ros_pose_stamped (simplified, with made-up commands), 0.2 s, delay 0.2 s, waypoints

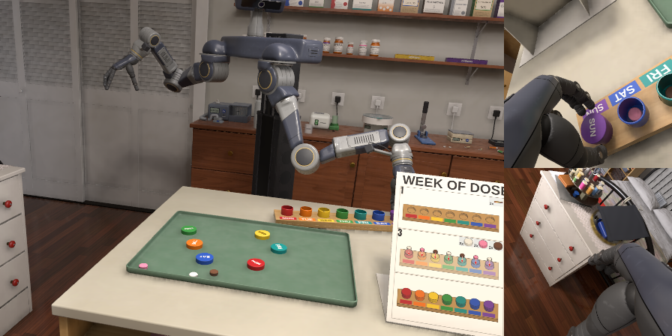R 420 -369 1101, 0 0 -100, 97 -26 0, 96, tips 15 -12 123, 21 106 124, 4 106 125, -13 107 122, -28 104 102. L -66 669 851, 0 0 -100, -52 -86 0, 50, tips 15 -14 125, 24 -79 125, 6 -79 126, -10 -40 62, -22 -39 56. Base. Camera 1013 1368 1290, -57 -77 -27, -81 58 7
right_pose: {position: {x: 0.4195, y: -0.3692, z: 1.1010}, orientation: {x: 0.793, y: 0.609, z: 0.000, w: 0.000}}
right_gripper: {position: 0.0960}
right_thumb: {thumb_x: 0.0150, thumb_y: -0.0121, thumb_z: 0.1231}
right_index: {index_x: 0.0211, index_y: 0.1057, index_z: 0.1242}
right_middle: {middle_x: 0.0040, middle_y: 0.1064, middle_z: 0.1253}
right_ring: {ring_x: -0.0125, ring_y: 0.1067, ring_z: 0.1216}
right_little: {little_x: -0.0281, little_y: 0.1044, little_z: 0.1022}
left_pose: {position: {x: -0.0664, y: 0.6692, z: 0.8514}, orientation: {x: -0.963, y: 0.269, z: -0.001, w: 0.002}}
left_gripper: {position: 0.0501}
left_thumb: {thumb_x: 0.0152, thumb_y: -0.0142, thumb_z: 0.1246}
left_index: {index_x: 0.0242, index_y: -0.0794, index_z: 0.1254}
left_middle: {middle_x: 0.0062, middle_y: -0.0791, middle_z: 0.1256}
left_ring: {ring_x: -0.0099, ring_y: -0.0400, ring_z: 0.0619}
left_little: {little_x: -0.0217, little_y: -0.0390, little_z: 0.0558}
base: {forward: 0.0000, left: 0.0000, turn_left: 0.000}

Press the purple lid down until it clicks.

right_pose: {position: {x: 0.4199, y: -0.3693, z: 1.1008}, orientation: {x: 0.793, y: 0.609, z: 0.001, w: 0.000}}
right_thumb: {thumb_x: 0.0149, thumb_y: -0.0120, thumb_z: 0.1231}
right_index: {index_x: 0.0211, index_y: 0.1056, index_z: 0.1243}
right_ring: {ring_x: -0.0126, ring_y: 0.1067, ring_z: 0.1216}
left_pose: {position: {x: -0.0667, y: 0.6684, z: 0.8575}, orientation: {x: -0.963, y: 0.269, z: -0.001, w: 0.002}}
left_gripper: {position: 0.0512}
left_thumb: {thumb_x: 0.0148, thumb_y: -0.0137, thumb_z: 0.1246}
left_index: {index_x: 0.0242, index_y: -0.0796, index_z: 0.1254}
left_middle: {middle_x: 0.0061, middle_y: -0.0792, middle_z: 0.1256}
left_ring: {ring_x: -0.0099, ring_y: -0.0403, ring_z: 0.0636}
left_little: {little_x: -0.0211, little_y: -0.0391, little_z: 0.0578}
base: {forward: -0.0006, left: -0.0006, turn_left: 0.000}
